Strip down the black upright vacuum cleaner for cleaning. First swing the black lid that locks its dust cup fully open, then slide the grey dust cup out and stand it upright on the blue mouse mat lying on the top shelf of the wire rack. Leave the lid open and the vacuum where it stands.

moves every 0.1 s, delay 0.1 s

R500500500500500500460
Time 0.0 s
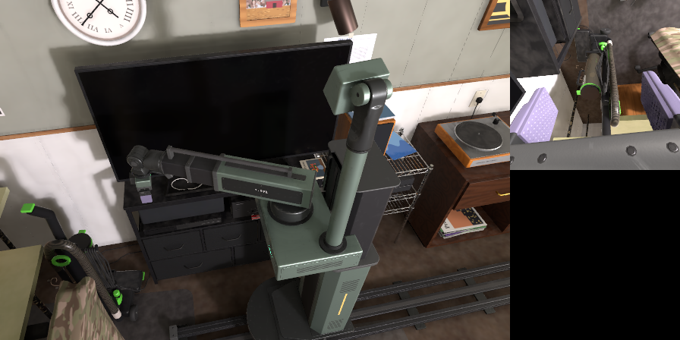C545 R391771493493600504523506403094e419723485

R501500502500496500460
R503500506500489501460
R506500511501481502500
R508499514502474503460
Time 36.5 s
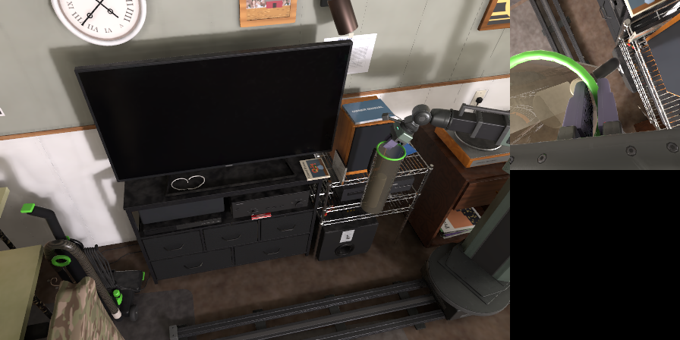C545 R638758548449586503507501600010e687716540

R534499522500506500500
R540499527500507500500
R542499531499509500500
R542500532499510500500
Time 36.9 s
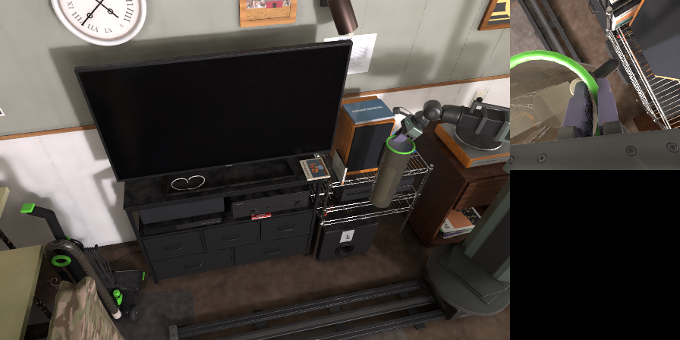C545 R654758560450586508517501599010e702716546

R541500532500510500500
R541500533500510500500
R540500534500510500500
R539500535500511500500
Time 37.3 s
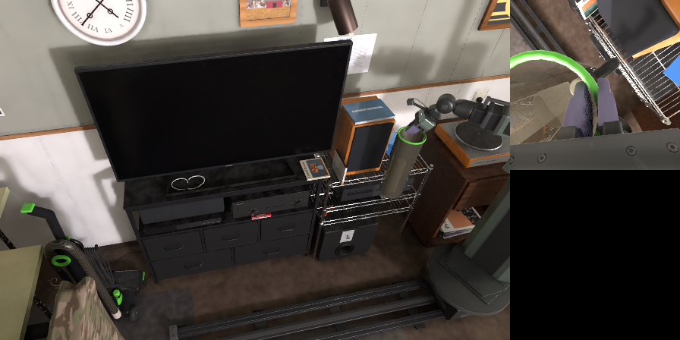C545 R672758575452586516531500595010e717716554

R538500536499512501500
R537500537499512501500
R536500539500512500500
R534500540500512500500
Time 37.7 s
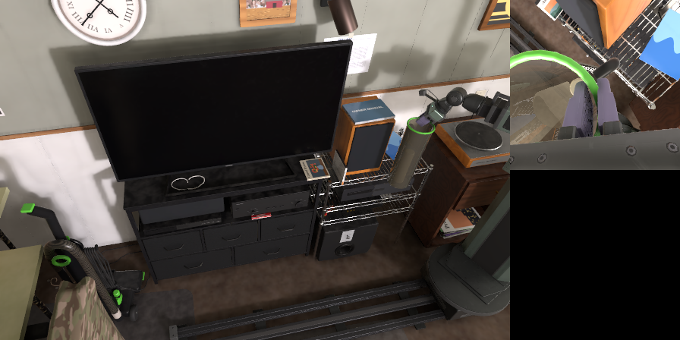C545 R688758592455586524548501588010e729716563

R532500541500511500500
R530500543500511500500
R526500546500511500500
R523500547500511501500
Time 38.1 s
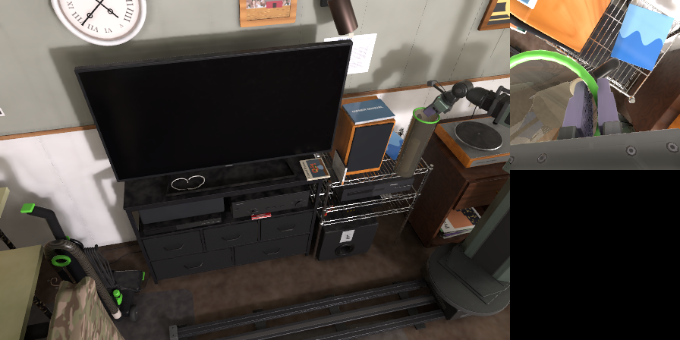C545 R701758611459586531561501579010e737716576

R520500549500510501500
R517500550500509500500
R511500551499508500500
R506499552499506501500
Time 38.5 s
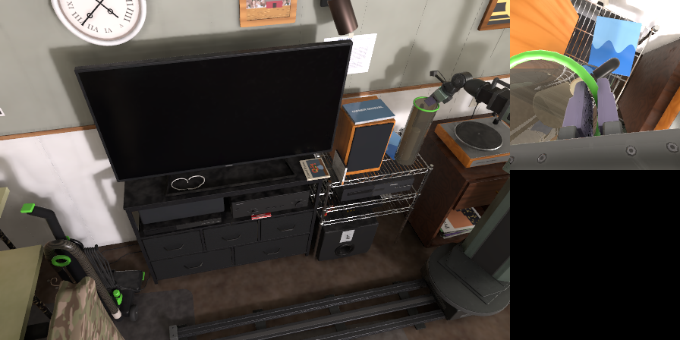C545 R709758632464586536571501570010e739716593

R502499551500505501500
R499499549500504500500
R495500544500503500500
R493500540500503501500
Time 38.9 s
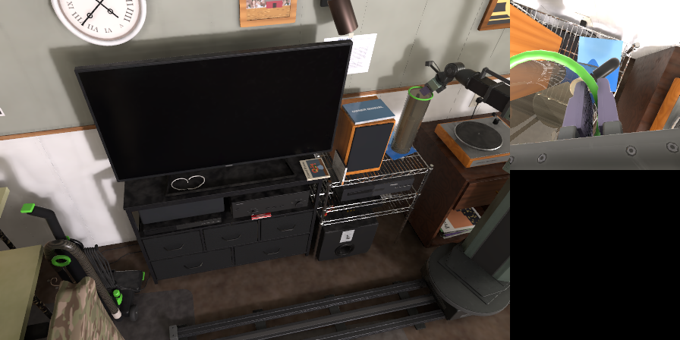C545 R708758654466586538575500566010e736716613

R493499531
R494500520
R497500509
hold
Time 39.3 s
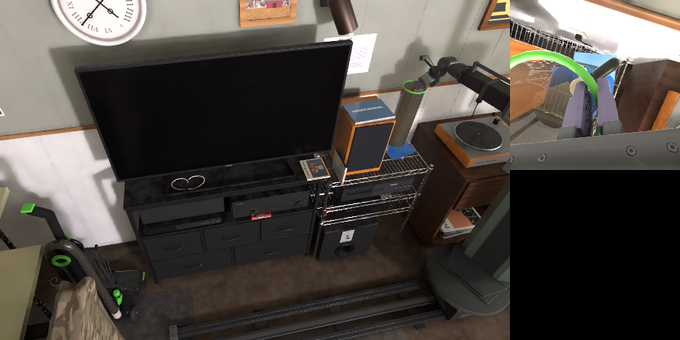C545 R706758664466586539576501564010e733716622

hold
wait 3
R499499499
hold
hold
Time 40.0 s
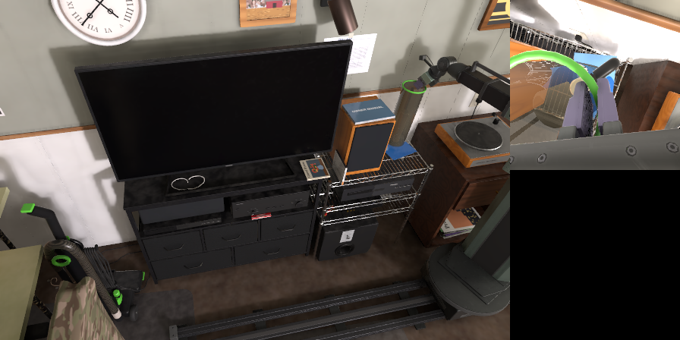C545 R705758663466586539576501565010e733716622

hold
R500502499e500504499
R500508499e500510499
R500516500e500516500
R500519500500500501500e501520500
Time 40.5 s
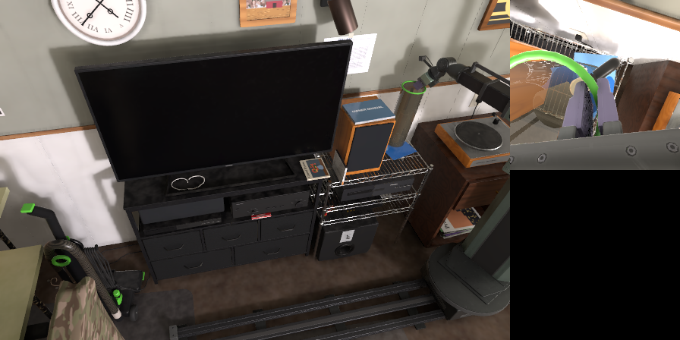C545 R705761663467586539576501564010e733720622

R500517500e501519499
R500509499e500511500
Re500504500
hold
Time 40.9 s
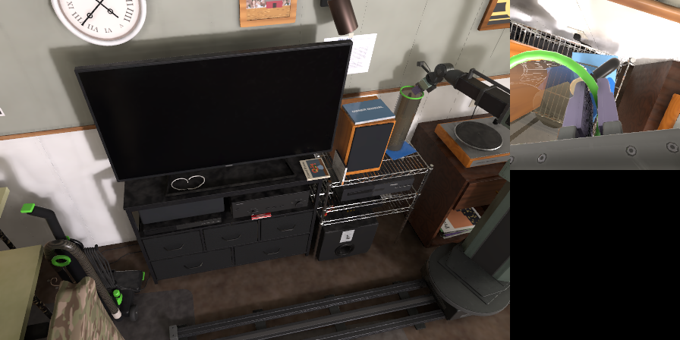C545 R705766663466585539576500564010e733725622

hold
hold
hold
R501500500
R501501499
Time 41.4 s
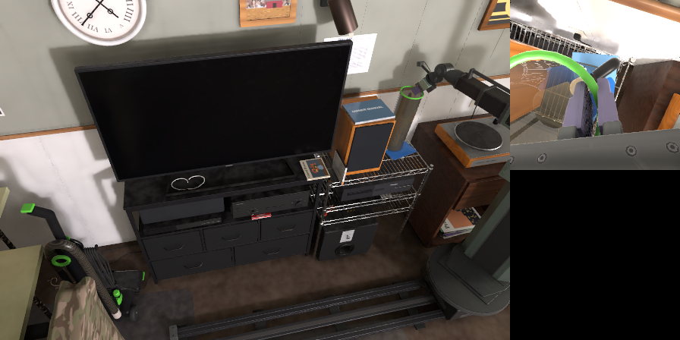C545 R705766663466586539576501564010e733725622

hold
hold
hold
R499502500500500500540
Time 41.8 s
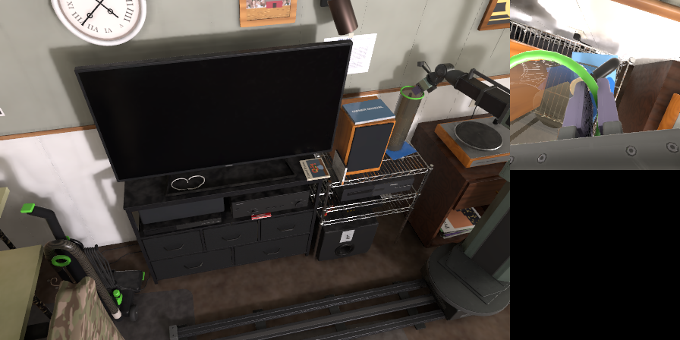C545 R706766663466585539576501564010e733725622

R499502500500500500540
R498502501499500500540
R497502502499500500540
R499499500500500500531
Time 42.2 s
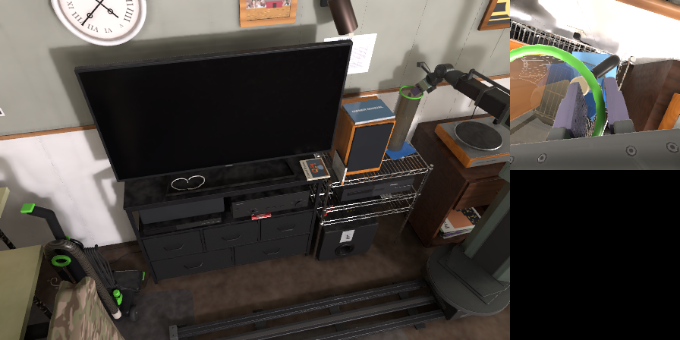C545 R705767664466586539576501565038e733725622

hold
hold
hold
hold
hold
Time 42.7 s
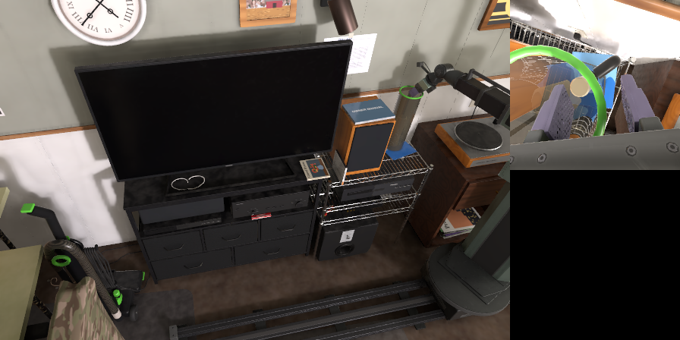C545 R705767663466586539576501565054e733725622

R500499500
R500495500e500495500
R500488500e500488500
R500481500e501482499
R500475500e501479498
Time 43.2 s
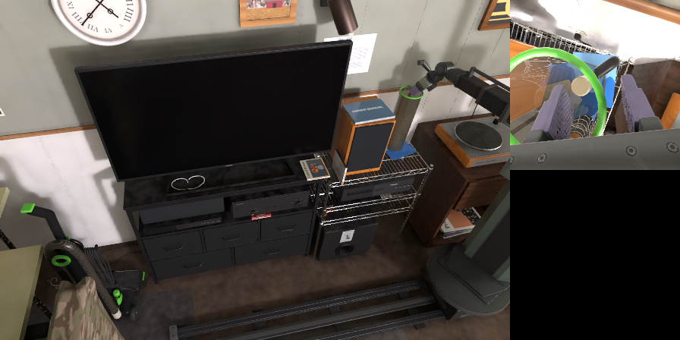C545 R705762663466586539576501565054e733720622

R500471500e503478497
R500472500e502478497
R500473500e501478499
R500473500e501479499
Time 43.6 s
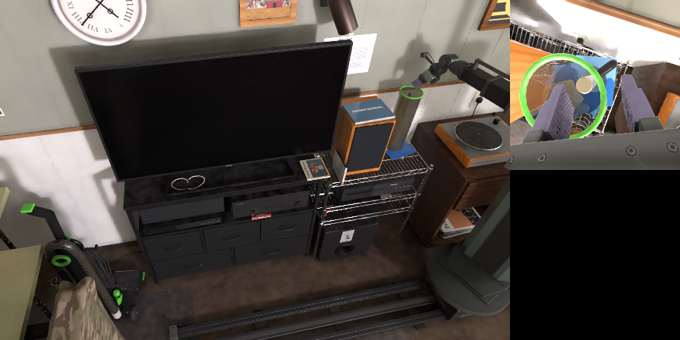C545 R705752663465585540576501565054e733710621

R500473500e501479499
R500474500e500479500
R500477500e499479501
R500482500e498481502
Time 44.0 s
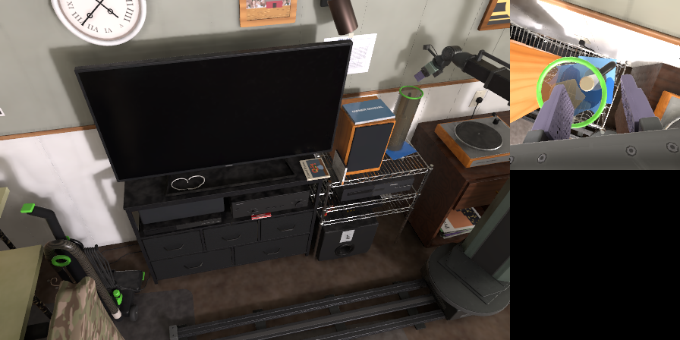C545 R705742663466585540576501565054e733700622

R500490500
R500498500
hold
hold
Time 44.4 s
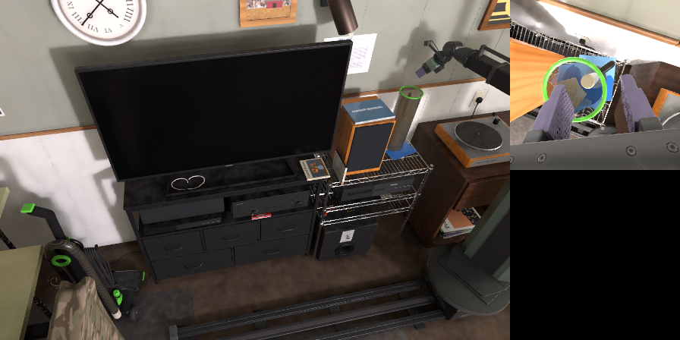C545 R705739663466586539576501565054e733697622

hold
hold
hold
hold
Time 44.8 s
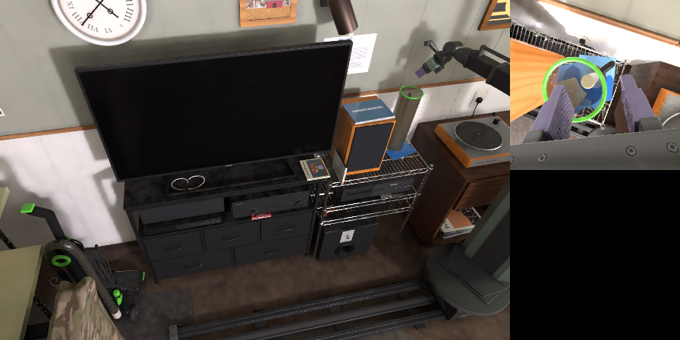C545 R705739663466586539576501565054e733697622

hold
hold
hold
hold
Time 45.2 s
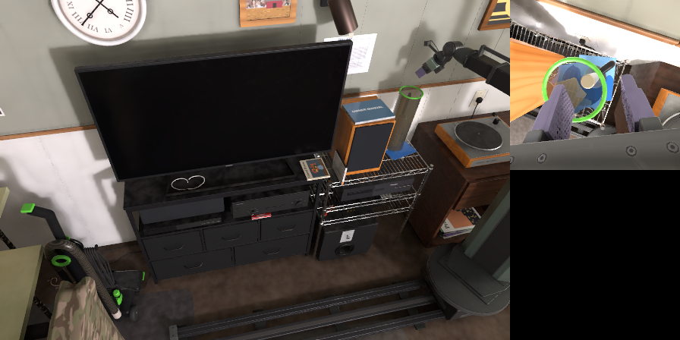C545 R705739663466586539576501565054e733697622

done
